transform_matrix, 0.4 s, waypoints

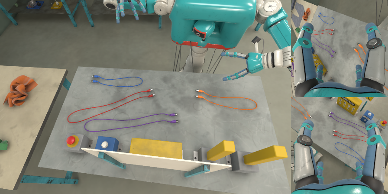R 300 -388 380, 65 37 -67, 12 -91 -39, 126, tips 0 -73 123, 72 0 123, 0 72 123, -72 0 123. L 438 92 276, -14 -79 -59, -98 20 -3, 126, tips 0 73 123, 73 0 123, 0 -73 123, -73 0 123. Base. Camera 964 -122 860, -46 -17 -87, -23 97 -7
right matrix: 0.752 0.122 0.648 0.300 -0.172 -0.913 0.371 -0.388 0.637 -0.390 -0.665 0.380; gripper: 0.126; thumb: 0.000 -0.073 0.123; index: 0.072 0.000 0.123; middle: 0.000 0.072 0.123; ring: -0.072 0.000 0.123
left matrix: -0.146 -0.979 -0.144 0.438 -0.577 0.203 -0.791 0.092 0.803 -0.032 -0.595 0.276; gripper: 0.126; thumb: 0.000 0.073 0.123; index: 0.073 0.000 0.123; middle: 0.000 -0.073 0.123; ring: -0.073 0.000 0.123
base: 0.000 0.000 0.000

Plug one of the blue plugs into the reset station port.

right matrix: 0.752 0.122 0.648 0.298 -0.171 -0.913 0.370 -0.387 0.637 -0.389 -0.665 0.381
left matrix: -0.147 -0.979 -0.143 0.436 -0.577 0.202 -0.792 0.092 0.804 -0.034 -0.594 0.276
base: 0.018 0.000 -0.061
